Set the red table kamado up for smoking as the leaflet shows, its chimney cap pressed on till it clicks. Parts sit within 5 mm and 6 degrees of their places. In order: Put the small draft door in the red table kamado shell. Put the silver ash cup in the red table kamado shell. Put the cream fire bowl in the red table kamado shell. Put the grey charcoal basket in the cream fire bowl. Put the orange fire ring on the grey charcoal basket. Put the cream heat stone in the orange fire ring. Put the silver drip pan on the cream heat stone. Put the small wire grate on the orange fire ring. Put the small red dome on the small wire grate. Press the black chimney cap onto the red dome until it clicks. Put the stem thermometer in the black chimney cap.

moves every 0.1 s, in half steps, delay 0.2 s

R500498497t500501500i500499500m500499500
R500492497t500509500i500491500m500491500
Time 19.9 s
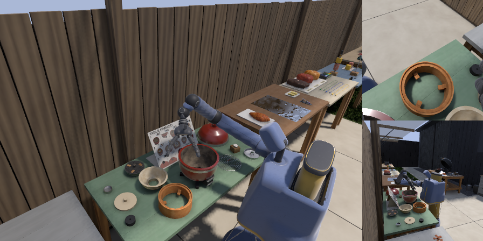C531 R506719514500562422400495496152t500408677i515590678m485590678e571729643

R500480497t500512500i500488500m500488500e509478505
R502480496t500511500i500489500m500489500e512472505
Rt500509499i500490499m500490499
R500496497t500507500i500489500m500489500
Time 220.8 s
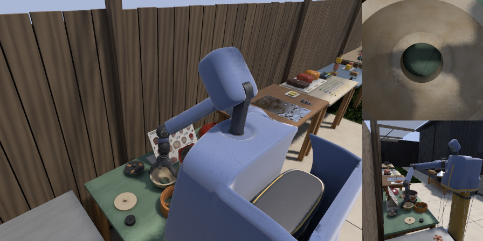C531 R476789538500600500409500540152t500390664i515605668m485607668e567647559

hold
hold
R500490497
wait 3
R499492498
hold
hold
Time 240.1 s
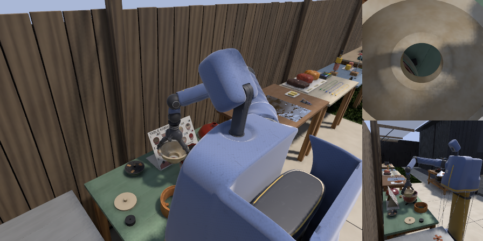C531 R493739544500600500409500540152t500390665i515606668m485607668e592614560

R521490504e523502497
R523490502e523500497
R521492504e523502497
R521492504e525504495
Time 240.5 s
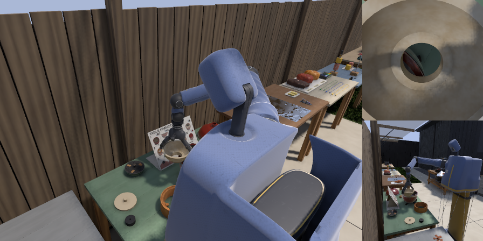C531 R497739546500600500409500540152t500390665i515606668m485607668e596614559

R521492504e525504495
R522490505e525502495
R521488506e525502495
R521492504e525502495
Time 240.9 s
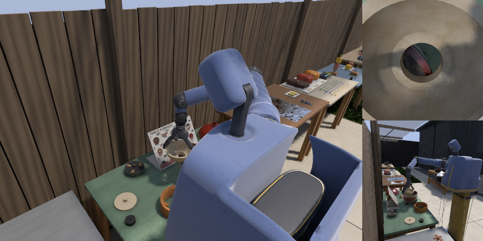C531 R503739547500600500409500540152t500390665i515606668m485607668e602614558

R521490504e519502495
R521490504e519502495
R521492504e523502494
R523492502e525506493
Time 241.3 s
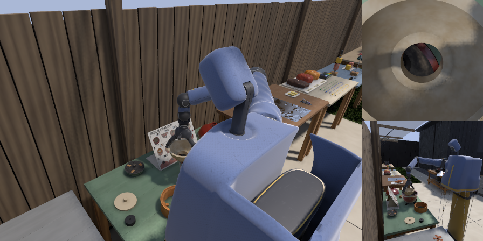C531 R507739549500600500409500540152t500390665i515606668m485607668e606615558

R521490504e528504493
R521488504e523498494
R521490504
R521492504
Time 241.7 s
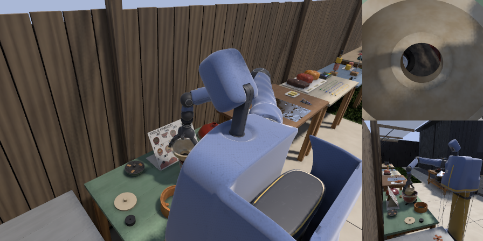C531 R512739551500600500408500540152t500390665i515606668m485607668e613615556

R523492502
R521490504
R521490504
R521492504
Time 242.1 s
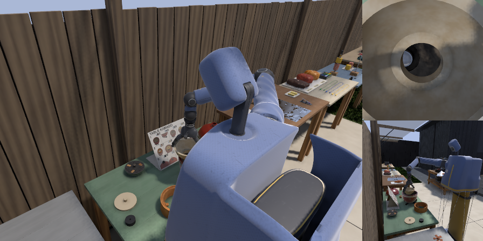C531 R517739552500600500408500540152t500390665i515606668m485607668e618615555

R521492504
R521490504
R521490504
R521490504
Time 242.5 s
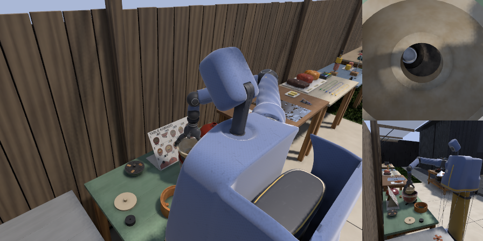C531 R522739554500600500408500540152t500390665i515606668m485607668e623616553

R521490504i500481509m500477511
R522490505
R521492504
R520492502e519496492
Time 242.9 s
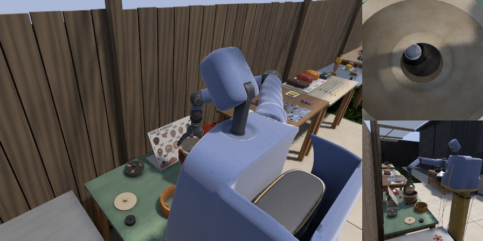C531 R526739555500600500408500540152t500390665i515606668m485607668e628617551

R518490503
R518490503
R514490501
R511490501
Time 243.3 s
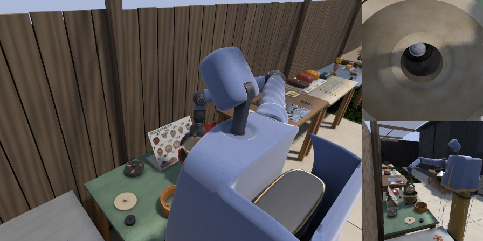C531 R531739557500600500409500540152t500390665i515606668m485607668e632616550

R508490501
R507490499
R504490499
R503490497
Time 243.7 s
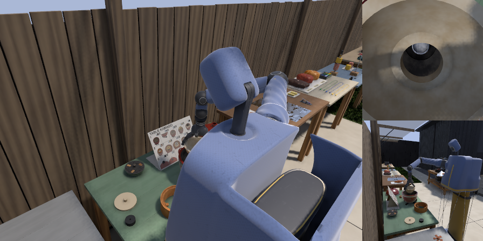C531 R533739557500600500409500540152t500390665i515606668m485607668e634617549

hold
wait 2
R500492497
hold
R500494497
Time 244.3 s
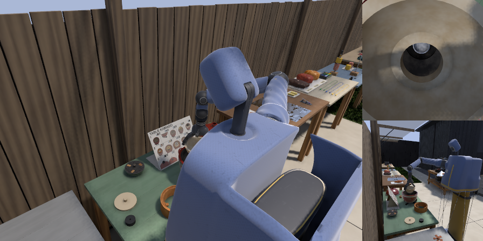C531 R533739557500600500409500540152t500390665i515606668m485607668e634617549

hold
R499496496
R499498496
R500500497
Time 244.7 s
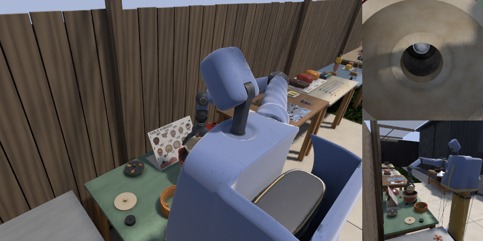C531 R533740557500600500409500540152t500390665i515606668m485607668e634617549

R500502497
R500502497
R500502497
R499502496
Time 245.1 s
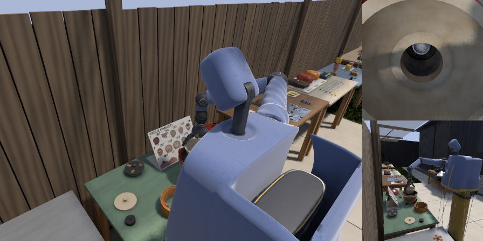C531 R533742558500600500409500540152t500390665i515606668m485607668e634618549

R499502496
R499502496
R500500497
R500500497
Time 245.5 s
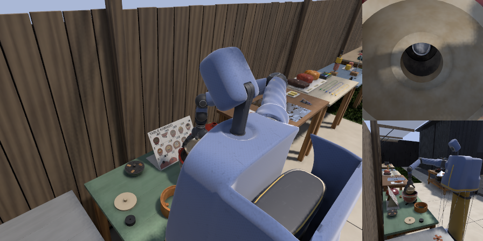C531 R533744558500600500409500540152t500390665i515606668m485607668e633619549

R500502497
R499502496
R499502496
R500502497
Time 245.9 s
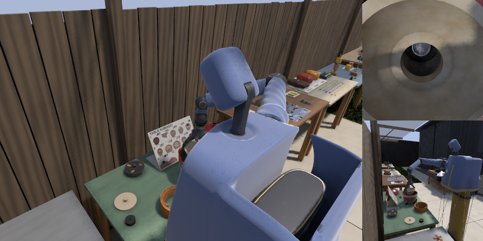C531 R533747558500600500409500540152t500390665i515606668m485607668e633620550

R500502497
R500502497
R500500497
R500500497
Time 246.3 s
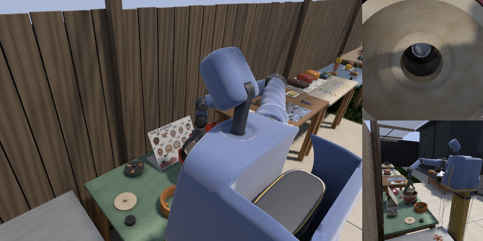C531 R533750557500600500409500540152t500390665i515606668m485607668e632621550

R499502496
R499502496e496500501
R500502497e496498501
R500500497
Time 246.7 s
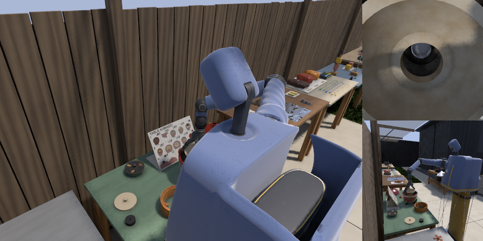C531 R533752557500600500409500540152t500390665i515606668m485607668e631621550

R500500497
R500502497
R500502497
R499502496
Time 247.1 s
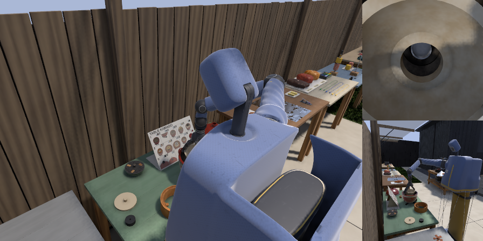C531 R534754558500600500409500540152t500390665i515606668m485607668e631622550

R499502496
R500502497
R500502497
R500500497
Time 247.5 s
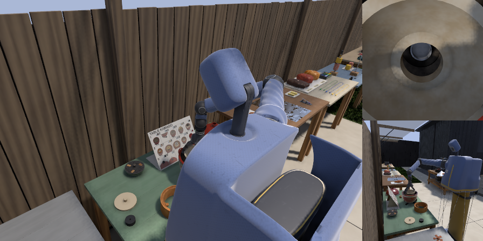C531 R533757557500600500409500540152t500390665i515606668m485607668e630623551

R500500497
R500502497
R500502497
R500502497
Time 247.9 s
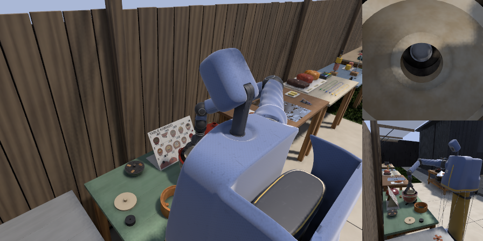C531 R534759557500600500409500540152t500390665i515606668m485607668e629624551

R500502497
R499502496
R499500496
R500500497
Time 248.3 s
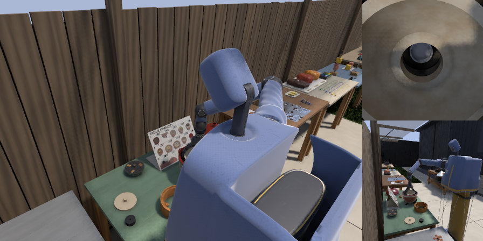C531 R534762557500600500409500540152t500390665i515606668m485607668e629625551

R500502497
R499502496
R499502496
R500502497
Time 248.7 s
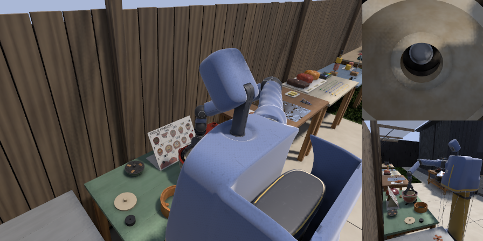C531 R534764557500600500409500540152t500390665i515606668m485607668e628626552

R500502497
R500500497
R499500498e494496502
R499502498
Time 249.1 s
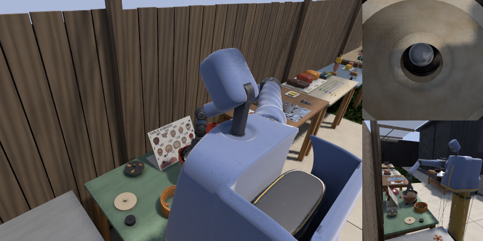C531 R534767557500600500409500540152t500390665i515606668m485607668e628627552

R499500498
R500502497
R500502497
R500502497
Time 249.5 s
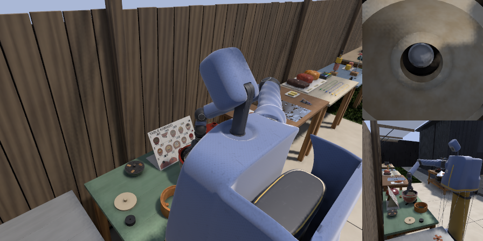C531 R534769557500600500409500540152t500390665i515606668m485607668e627627552

R499502498
R497502497
R497502497
R499502498
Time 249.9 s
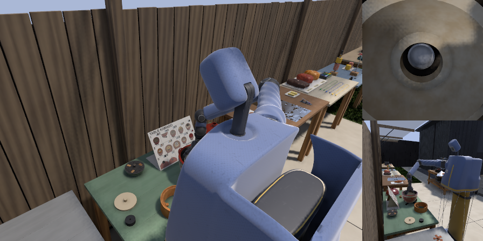C531 R534771557500600500409500540152t500390664i515606669m485606668e626628552

R499502498
R499502498
R497502497
R497502497
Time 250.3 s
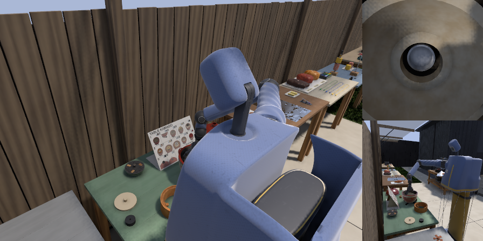C531 R534774557500600500409500540152t500390664i515606669m485606668e625629553

R499502498
R497498500
R497496500
Ri500482508m500479509
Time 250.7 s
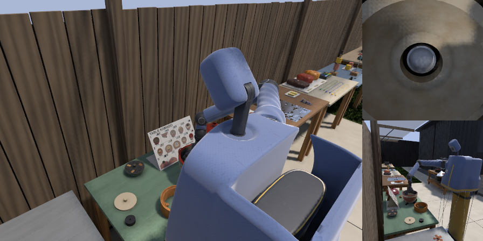C531 R534776557500600500409500540152t500390664i515605669m485606668e625630553

R497494497
hold
hold
R499494498t500524512i500484508m500481509
Rt500522512i500486507m500483509
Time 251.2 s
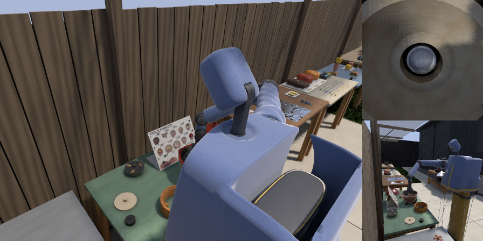C531 R534776557499600500409499541152t500389664i515605669m485606668e625630553

Rt500520511i500487507m500484508
Rt500519510i500488506m500485508
Rt500517510i500489506m500486507
Rt500516509i500491505m500487507
